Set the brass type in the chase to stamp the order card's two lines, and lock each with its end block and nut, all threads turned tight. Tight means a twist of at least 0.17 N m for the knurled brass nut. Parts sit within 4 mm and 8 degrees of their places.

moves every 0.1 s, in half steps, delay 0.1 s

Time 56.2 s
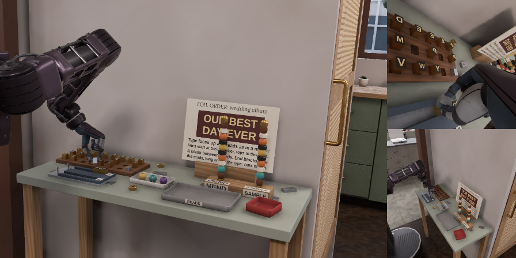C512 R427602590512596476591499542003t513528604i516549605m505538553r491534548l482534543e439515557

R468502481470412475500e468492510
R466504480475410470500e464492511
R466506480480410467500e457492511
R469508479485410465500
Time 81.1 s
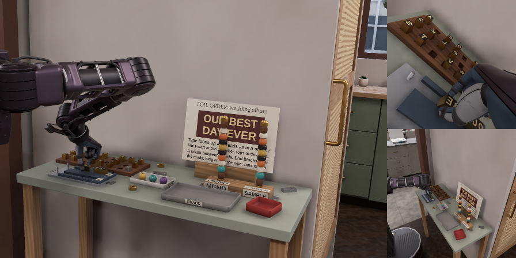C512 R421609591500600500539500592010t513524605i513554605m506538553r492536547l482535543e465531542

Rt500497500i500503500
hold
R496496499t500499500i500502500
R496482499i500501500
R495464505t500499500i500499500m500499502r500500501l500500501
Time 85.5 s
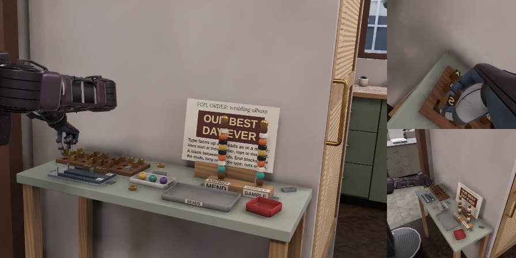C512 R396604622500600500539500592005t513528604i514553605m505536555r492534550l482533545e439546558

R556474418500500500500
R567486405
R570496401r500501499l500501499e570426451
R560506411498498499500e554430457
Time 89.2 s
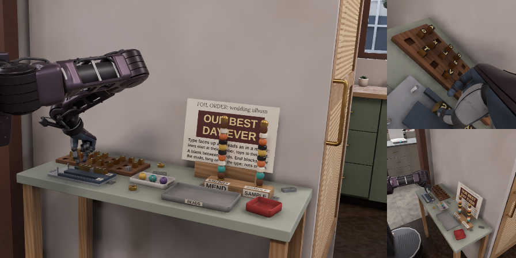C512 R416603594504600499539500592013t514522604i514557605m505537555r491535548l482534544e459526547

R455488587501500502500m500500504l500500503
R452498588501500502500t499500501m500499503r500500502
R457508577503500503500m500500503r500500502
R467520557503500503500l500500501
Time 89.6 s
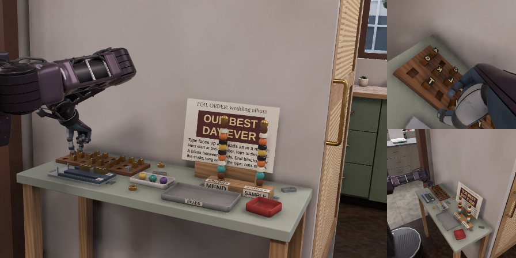C512 R408600610502600498539501592014t513521604i513558606m506537560r491534553l482534548e449527554

R480522534e478532512
R490514514r500500501e493524509
R497504503502500501500
hold
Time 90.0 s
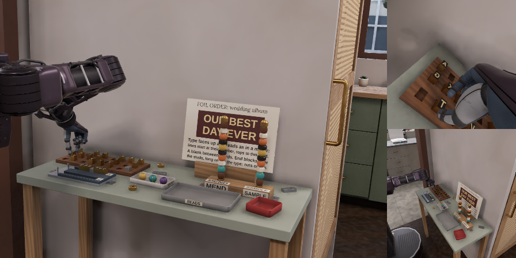C512 R403604618500600499539501592014t513521605i513558606m506537562r491534555l481534549e443532557

hold
hold
hold
R498512499
R498524499500502500500
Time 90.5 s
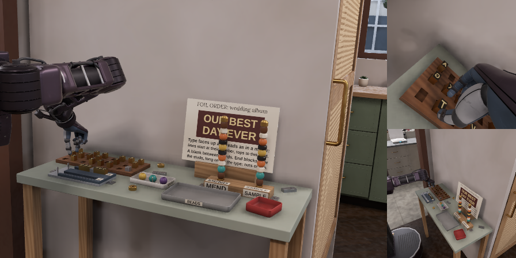C512 R404604619500600500539500592014t513521605i513558606m506537562r491534555l481534549e443532557

R498530499e500540500
R498524499e502538499
R499514498e502526499
hold
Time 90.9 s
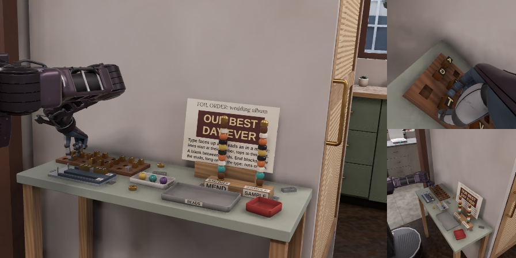C512 R403609619500600500540500592014t513521605i513558606m506537562r491534555l481534549e443538557

hold
hold
Rt500506500i500494500l501499501
Rt500506499i500494499
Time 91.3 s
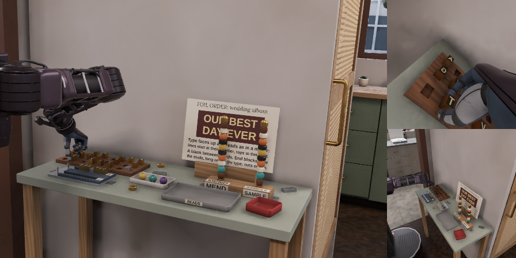C512 R403609619500600500540500592014t513521605i513557606m506537562r491534555l481534549e443539557

Rt500505500i500495500
Rt501506498i501493498
Rt501512496i502488496m500500497r500500498l500500498
Rt501514495i502486495
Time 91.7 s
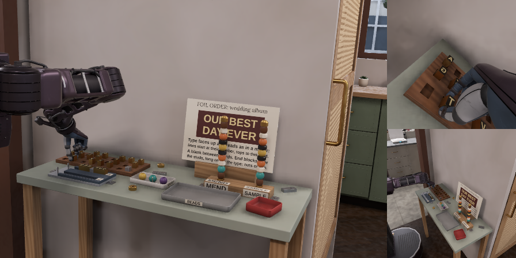C512 R403609619500600500540500592007t513526605i513553606m506537562r492534555l482533550e443539557

Rt501511497i502489497r500500497l501500498
Rt501513496i502487496m500500497l501501498
R498494499t501514496i502486495r500500498
R498476499t501512496i502488495m500500497r500500498l500500498
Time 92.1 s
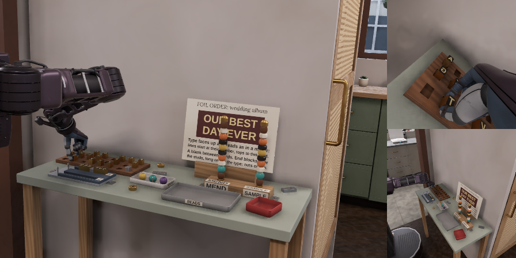C512 R403609619500600500540500592006t513526604i513552605m506537558r492534552l483533547e443539557

R500454494t501510497i502490496m500500497r500500498l500500498
R508446471t500509497i501492497r500500498
R520452445t501511497i502489497m500500498r500500498l500500498
R531468413t501516495i502485495m500500498r500500498l500501498
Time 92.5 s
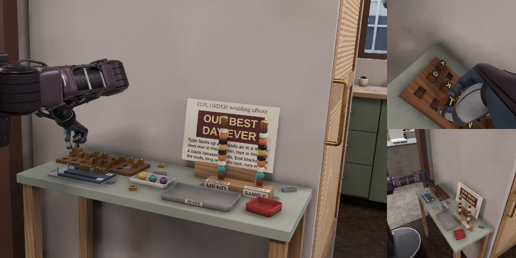C512 R404601616500600500539500592006t513526604i513552605m506537555r492534550l482534545e446534556

R538486396500498500500t502517494i503483494r500501498e560458459
R534506402m500501498e550468462
R525520426t501514496i502485495r500501499l500501499
R514534458t501513496i502487495r500501499
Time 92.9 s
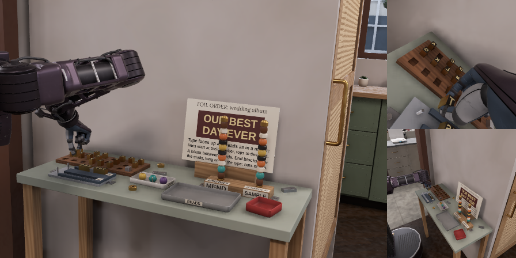C512 R411599598500600501539499592006t513527604i514552605m506538553r492535548l482535543e457527549

R509534482t501512497i502488496
R502524494t501511497i502489497
R498508499498500499500t501510497i501491497r500501499
Rt501509497i501492497
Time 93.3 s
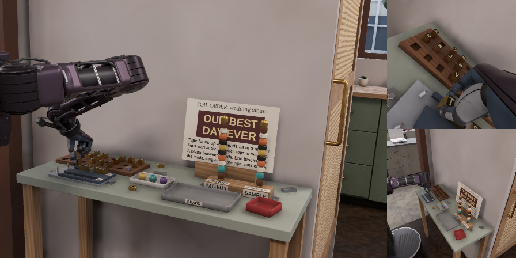C512 R413605594500600500539500592007t513526604i513552605m506538552r492535547l482535542e460530547

R498500499t501506498i501493498m500499501r500501500l500500501
Ri501494499r500500501
Rt501510497i501490497m500499502
Rt502514496i502486495m500500501
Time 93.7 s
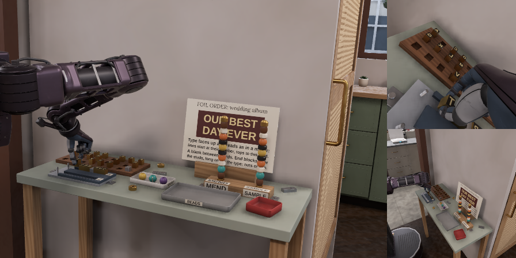C512 R413605594500600500539500592007t513526604i513553606m506537553r492536547l481535543e459530547

R498504499500502500500t501512497i502487496
R499510498500506500500i502488496m500501499r499500499
R499516498t501511497i502489497
R501518498t501509497i501490497l500500499
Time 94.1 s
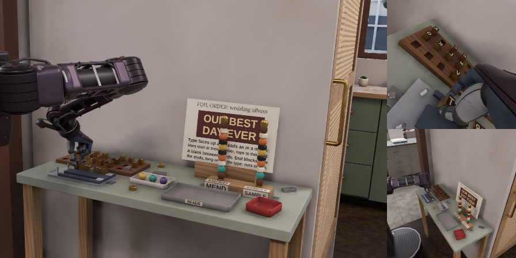C512 R413606594500600500541501591006t513526604i513552605m506538553r491536547l481535543e459531547

R502514499t501507498i501492498
R503508497t501505499i501494498m500499501r500500501l501499500
Ri501495499m500499502r500500502l501499502
Rt500505499i500496499m500499503r500499503
